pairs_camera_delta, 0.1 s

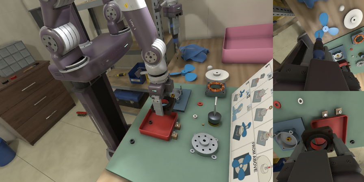R 107 53 582, 24 78 58, -45 62 -65, 79. L 197 -315 770, 23 79 57, 40 46 -80, 29. Base. Camera 497, -24 -79 -57

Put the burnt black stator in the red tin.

R: position x=-14 y=+34 z=-18 rotation rx=-0.4 ry=+0.1 rz=+0.1 grip=-10 | L: position x=+0 y=+0 z=+0 rotation rx=+0.1 ry=+0.0 rz=+0.0 grip=-28 | base forward=+0 left=+0 turn_left=+0.0
